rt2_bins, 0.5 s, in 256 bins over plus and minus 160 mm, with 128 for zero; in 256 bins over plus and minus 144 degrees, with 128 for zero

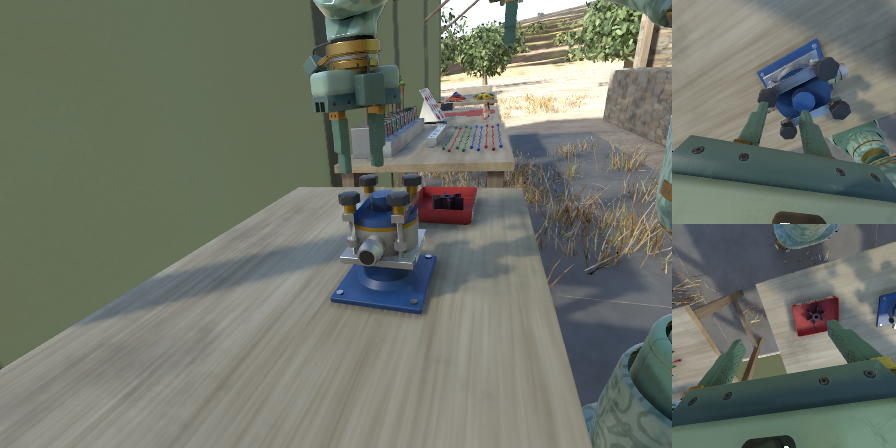R 399 -244 369, 0 0 -100, 0 100 0, 110. L 582 241 208, 1 0 -100, -62 -78 0, 42. Base. Camera 401 707 309, 42 -83 -36, -91 -41 -11

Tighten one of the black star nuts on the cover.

0 128 128 128 128 128 128 0 115 111 130 128 128 179 157 128 128 128
